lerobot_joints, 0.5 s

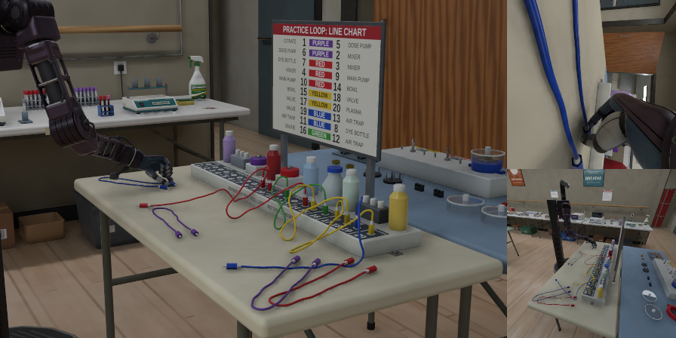R joints -3 22 -22 83 -49 -53 34, 428 -320 10, 11 -75 -65, 99 7 9, 2, tips 11 29 104, 13 49 105, 5 37 57, -8 34 51, -18 33 47. Torso joints 747. Base. Camera -1205 -1591 526, 84 50 -22, 51 -86 0
{"j1.pos": -3.2, "j2.pos": 21.7, "j3.pos": -21.6, "j4.pos": 82.9, "j5.pos": -48.8, "j6.pos": -53.4, "j7.pos": 33.8, "grip.pos": 2, "thumb_x.pos": 11.3, "thumb_y.pos": 28.8, "thumb_z.pos": 104.3, "index_x.pos": 13.3, "index_y.pos": 48.7, "index_z.pos": 105.3, "middle_x.pos": 5.3, "middle_y.pos": 37.2, "middle_z.pos": 57.4, "ring_x.pos": -8.2, "ring_y.pos": 33.5, "ring_z.pos": 51.3, "little_x.pos": -17.7, "little_y.pos": 32.6, "little_z.pos": 46.5, "t1.pos": 747.4, "forward.pos": 0.0, "left.pos": 0.0, "turn_left.pos": 0.0}

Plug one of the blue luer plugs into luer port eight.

{"j1.pos": -4.5, "j2.pos": 22.5, "j3.pos": -20.6, "j4.pos": 89.1, "j5.pos": -46.3, "j6.pos": -56.0, "j7.pos": 30.9, "grip.pos": 0, "thumb_x.pos": 13.4, "thumb_y.pos": 37.3, "thumb_z.pos": 101.8, "index_x.pos": 14.2, "index_y.pos": 41.0, "index_z.pos": 102.8, "middle_x.pos": 5.4, "middle_y.pos": 37.3, "middle_z.pos": 53.3, "ring_x.pos": -8.2, "ring_y.pos": 34.0, "ring_z.pos": 48.7, "little_x.pos": -17.2, "little_y.pos": 33.4, "little_z.pos": 43.1, "t1.pos": 747.4, "forward.pos": 0.1, "left.pos": 0.1, "turn_left.pos": 0.0}
